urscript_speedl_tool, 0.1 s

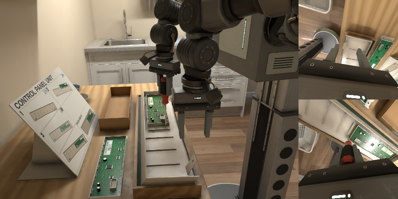R 49 312 824, 1 100 0, -73 1 68, 28. L 107 316 527, 1 100 0, -100 1 -4, 55. Base. Camera 516, -1 38 92, 100 3 0

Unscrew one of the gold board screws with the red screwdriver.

speedl(in_tool([-0.006, -0.006, 0.000, -0.04, 0.06, -2.23]), a=5) # right
rq_move(255) # right
speedl(in_tool([0.000, 0.000, 0.000, 0.00, 0.00, 0.00]), a=5) # left
rq_move(128) # left
set_base([0.000, 0.000, 0.00])
